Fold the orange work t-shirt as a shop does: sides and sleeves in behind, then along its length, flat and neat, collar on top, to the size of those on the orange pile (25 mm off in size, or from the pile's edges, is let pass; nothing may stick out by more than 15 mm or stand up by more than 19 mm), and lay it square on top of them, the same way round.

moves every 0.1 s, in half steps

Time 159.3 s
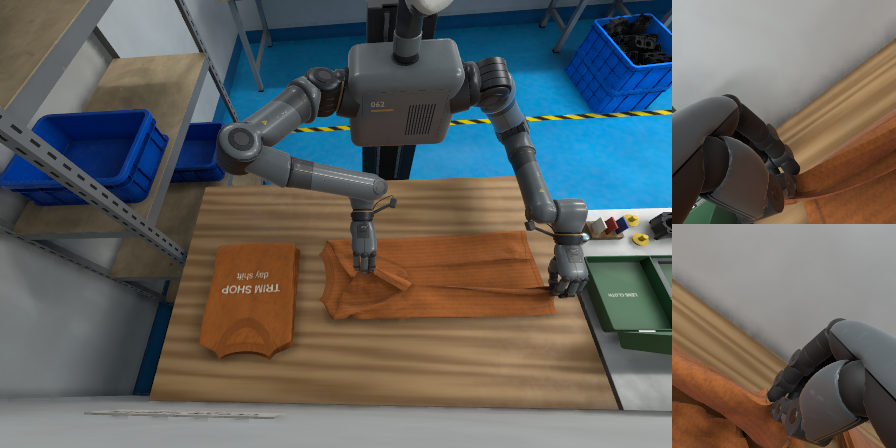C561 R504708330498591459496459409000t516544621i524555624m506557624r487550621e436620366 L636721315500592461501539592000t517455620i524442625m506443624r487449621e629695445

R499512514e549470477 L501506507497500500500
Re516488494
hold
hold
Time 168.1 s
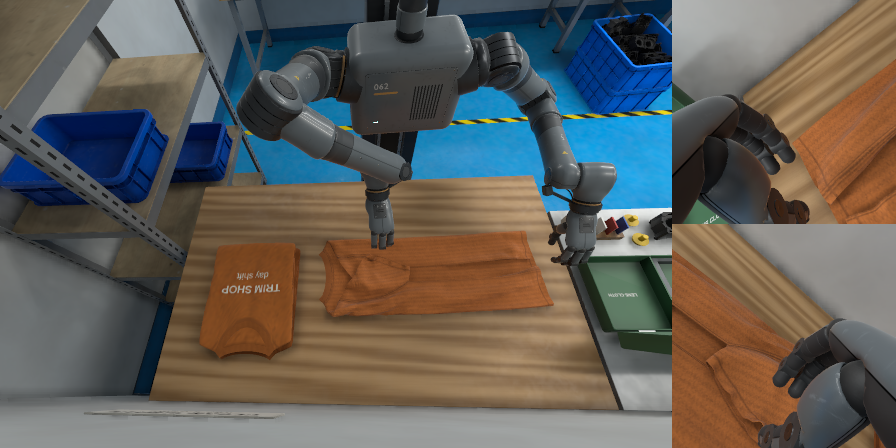C561 R518703352501600500505500400036t517520624i526573624m506573624r485573621e462587359 L637706338500600500500500600035t516479623i526427624m506427624r485427621e639671451

R504500499500498500500 L485500484500504500500 B500500513
L484500485500504500500 B500500514
R503500500 L481500482500506500500 B500500515
R503500500 L480498481500506500500 B500500515
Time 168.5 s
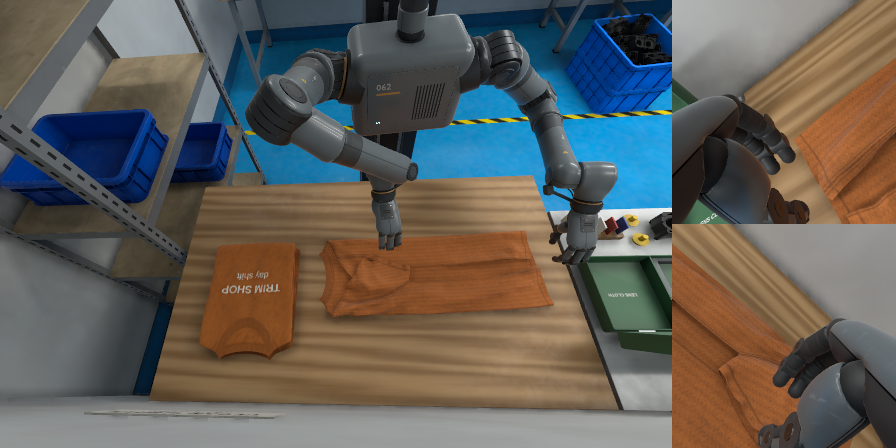C561 R522703351500600500511500401036t517520624i526573624m506573624r485573621e466587356 L638706339500600500500500600035t516479623i526427624m506427624r485427621e640671452

L477498478500506500500 B500500516
R503498500 L476500476500506500500 B500500517
R503498500500498500500 L474500478500506500500 B500500518
R503500500 L474498475500508500500 B500500519
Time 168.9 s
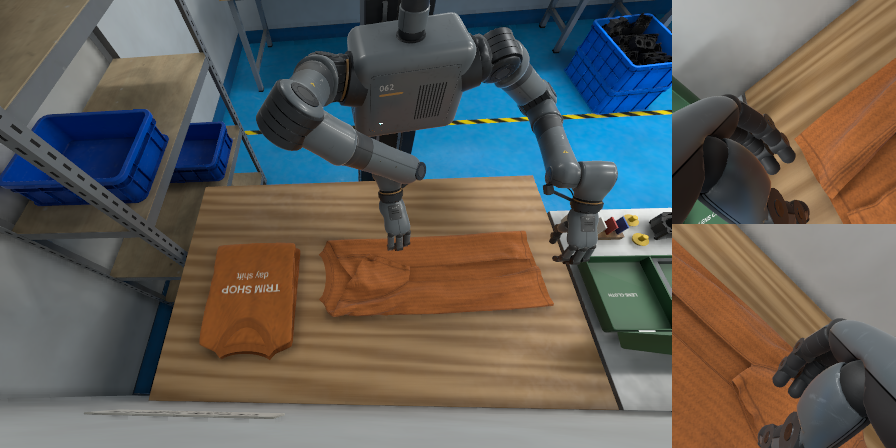C561 R528703351500600500517500401036t517520624i526573624m506573624r485573621e471587353 L638706339500600500499500600035t516479623i526427624m506427624r485427621e640672452

R503500500 L474500475500508500500 B500500520
L470500473500508500500 B500500520
L469498472499508501500 B500500521
R501500501 L467498470499508501500 B500500521
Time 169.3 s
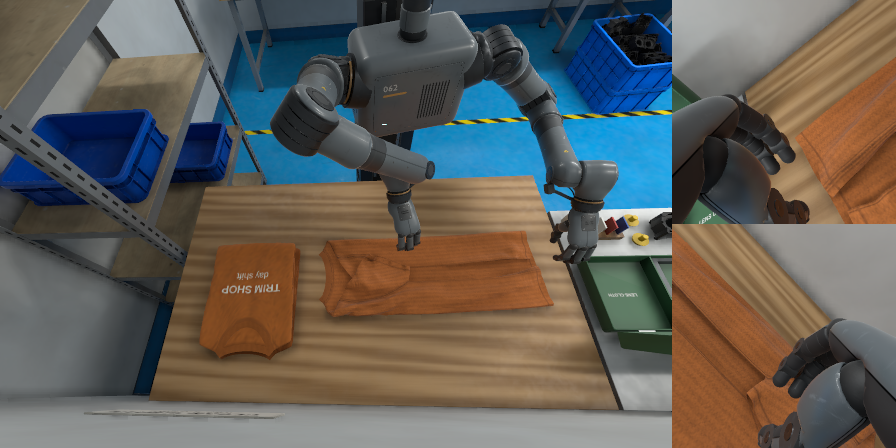C561 R535703351500600500523500403036t517520624i526573624m506573624r485573621e477587349 L639706340500600500499500600035t516479623i526427624m506427624r485427621e641673452

R503500500500498500500 L467500470500508500500 B500500522
L469500469500508500500 B500500522
L467500467500508500500 B500500523
R501500501 L465500467500510500500 B500500524
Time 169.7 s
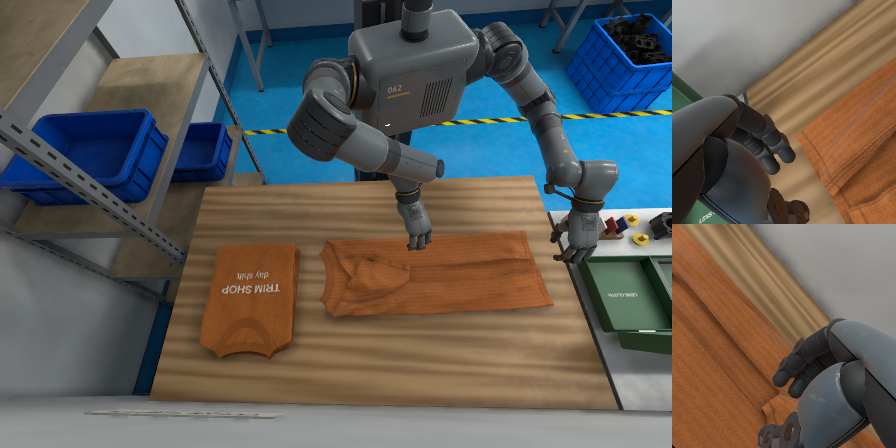C561 R542703351500600500530500405036t517520624i526573624m506573624r485573621e484587345 L639706340500600501498499600035t516479623i526427624m506427624r485427621e641675452

L465498467499510499500 B500500524
L465498467497510500500 B500500524
R500500500 L463498466499510501500 B500500524
L462500464500510500500 B500500525
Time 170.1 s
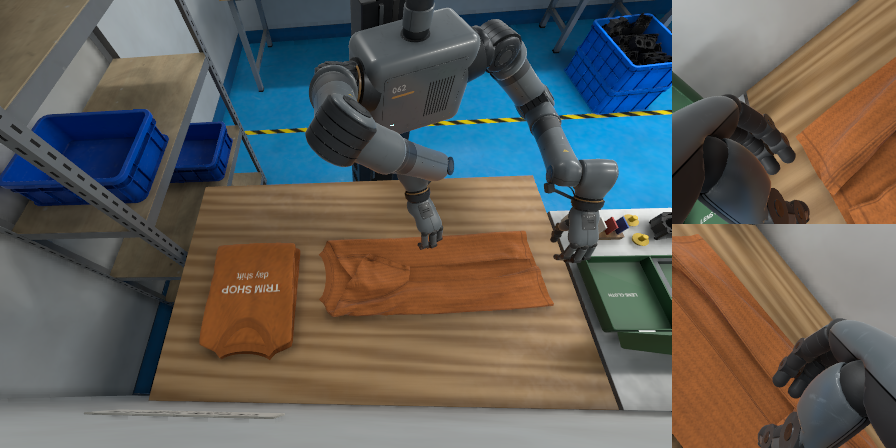C561 R548703352500600500536500407036t517520624i526573624m506573624r485573621e492587342 L640706340500600500499500600035t516479623i526427624m506427624r485427621e641676452

L462500464500510500500 B500500525
R501500501 L463500463500508500500 B500500525
L462498464500510500500 B500500525
R500500500 L462498464499510501500 B500500525
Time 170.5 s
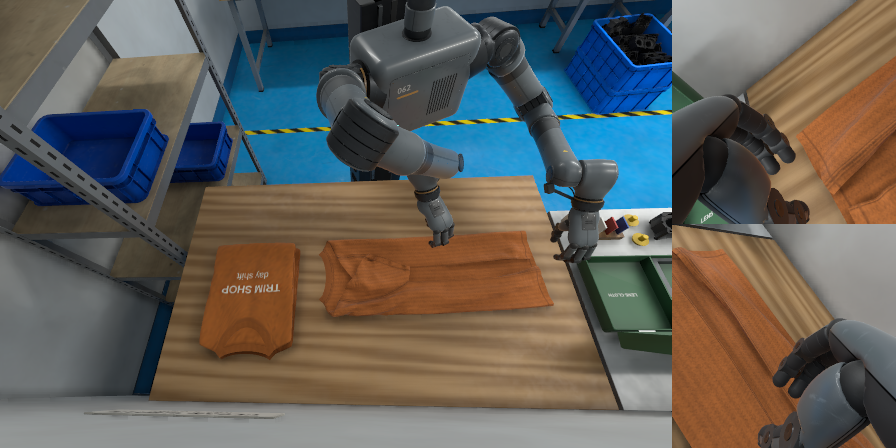C561 R556703354500600500544500410036t517520624i526573624m506573624r485573621e501587340 L640706340500600500498500600035t516479623i526427624m506427624r485427621e640677452

L462498464499510501500 B500500524
L462500464500510500500 B500500524
L461500463500510500500 B500500524
L463498463500510500500 B500500524
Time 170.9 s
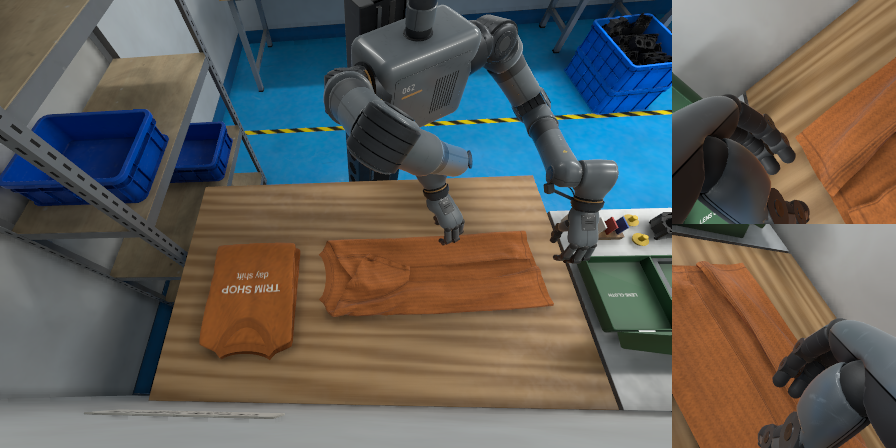C561 R562703356500600500550500413036t517520624i526573624m506573624r485573621e509587338 L639706340500600500498500600035t516479623i526427624m506427624r485427621e639677451

L463498466500510500500 B500500523
L463500466499510499500 B500500523
R497500500 L463500466499510499500 B500500523
L465498467500508500500 B500500522
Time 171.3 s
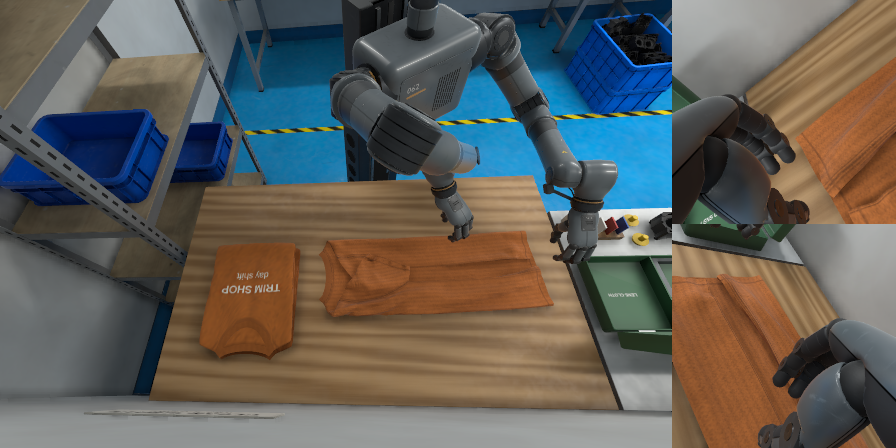C561 R569703359500600500557500418036t517520624i526573624m506573624r485573621e516587336 L639706340501600500499500600035t516479623i526427624m506427624r485427621e637677451

L465498467499508501500 B500500521
R499498499 L467500467499510501500 B500500521
L469500469500510500500 B500500521
R499500499 L467498470500508500500 B500500520
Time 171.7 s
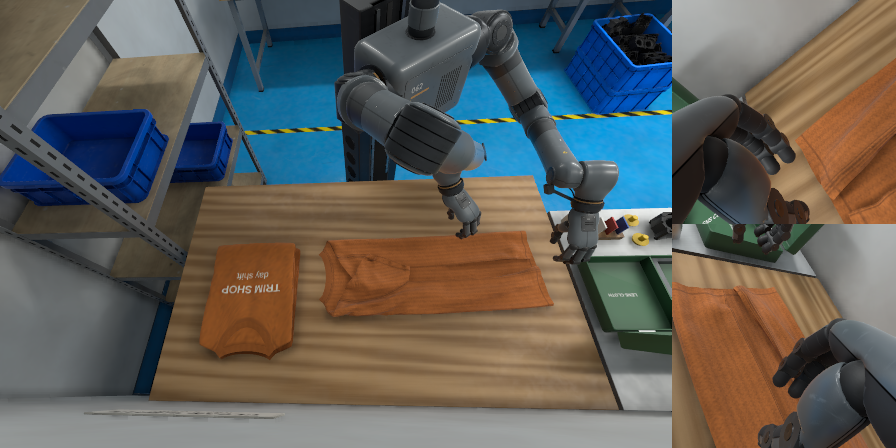C561 R574703361500600500562500422036t517520624i526573624m506573624r485573621e523587335 L639706339500600500499500600035t516479623i526427624m506427624r485427621e636677451

L467500470500508500500 B500500519
R497500500500502500500 L469500472500508500500 B500500518
R496500498 L470500473500508500500 B500500517
L473498473499508499500 B500500516
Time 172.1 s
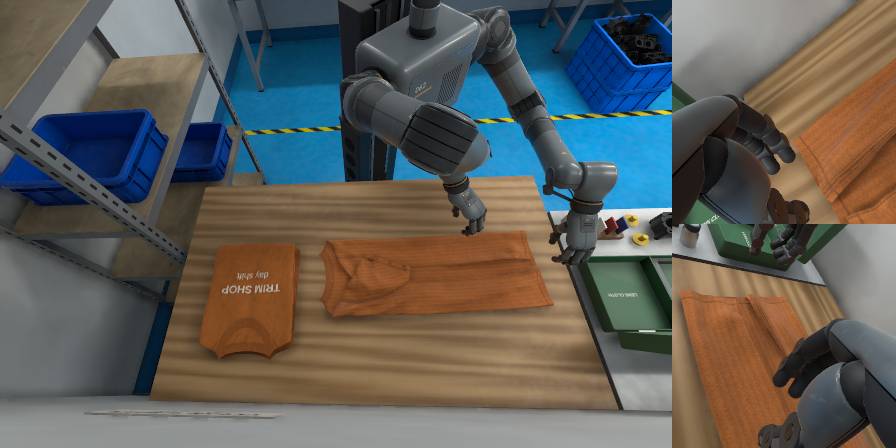C561 R578703363500600500566500425036t517520624i526573624m506573624r485573621e529587335 L638706339500600500500500600035t516479623i526427624m506427624r485427621e634677450

R497500500 L474498475499506499500 B500500515
L473498476500506500500 B500500514
R499500499500502500500 L475500479500506500500 B500500514
R499500499 L478500479499506501500 B500500513
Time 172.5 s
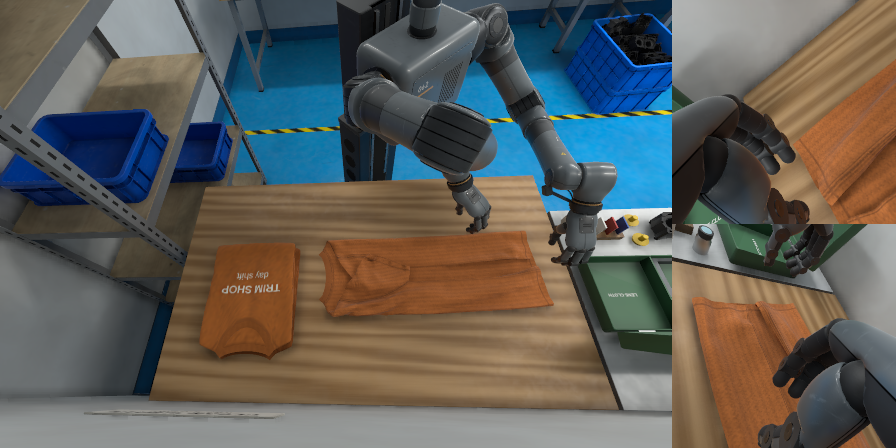C561 R582703365500600500568500427036t517520624i526573624m506573624r485573621e534587335 L638706338500600500500500600035t516479623i526427624m506427624r485427621e633676449

R499500499 L480500481499506501500 B500500512
R496498498 L481500482500504500500 B500500510
R496498498 L481498482500504500500 B500500509
R496500498500502500500 L482498484500504500500 B500500508
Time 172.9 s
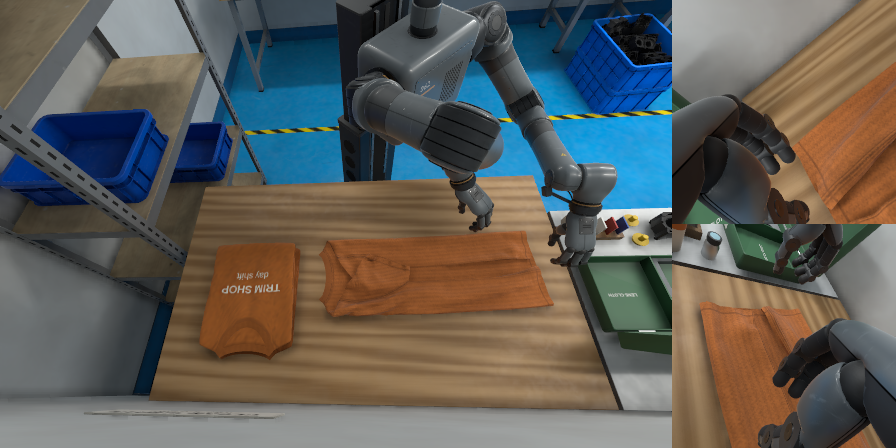C561 R583703367500600500570500429036t517520624i526573624m506573624r485573621e537587335 L637705337500600500501500600035t516479623i526427624m506427624r485427621e632676449

L485500487500504500500 B500500507
R499500499 L488500490500504500500 B500500506
R497500497 L489500491 B500500505
R496500498 L490500493500502500500 B500500503
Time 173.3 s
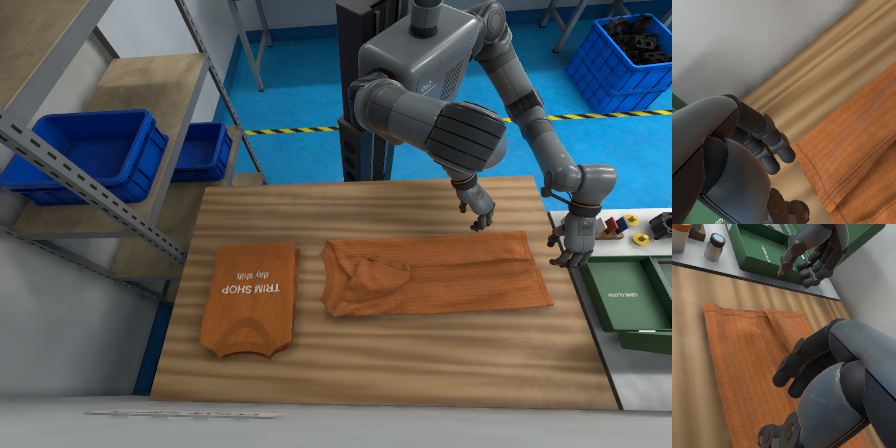C561 R584703367500600500571500430036t517520624i526573624m506573624r485573621e539587335 L636706337500600500501500600035t516479623i526427624m506427624r485427621e631675448

R496500498500502500500 L493500493 B500500502
R496500498 L493500493500502500500
R497500497
R497500497 L494498497
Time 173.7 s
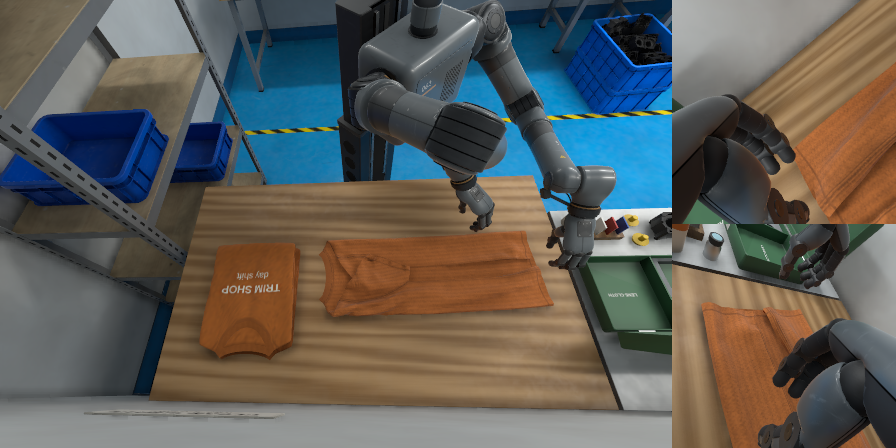C561 R584703367500600500571500429036t517520624i526573624m506573624r485573621e539587335 L635706336500600500502500600035t516479623i526427624m506427624r485427621e631675447

hold
hold
hold
L500502506500508500500
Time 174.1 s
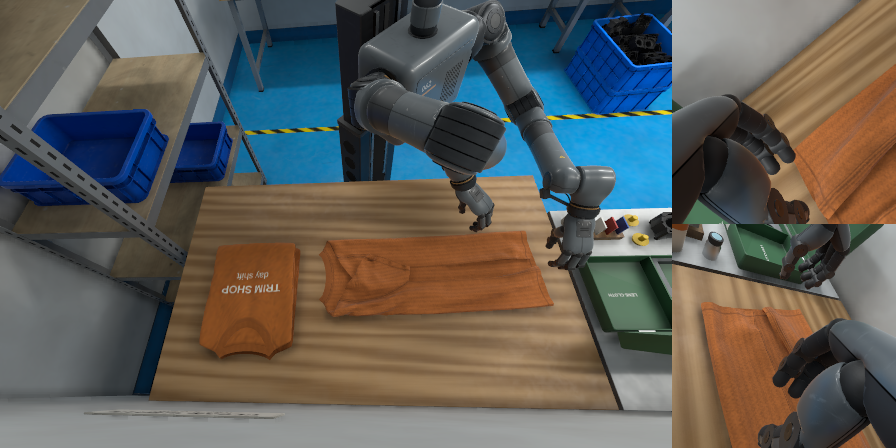C561 R584703367500600500571500429036t517520624i526573624m506573624r485573621e538587334 L635706336500600500502500600035t516479623i526427624m506427624r485427621e631675447

L500506511500514500500
L499508514500518500500
L499510517500522500500
L499512520500524500500
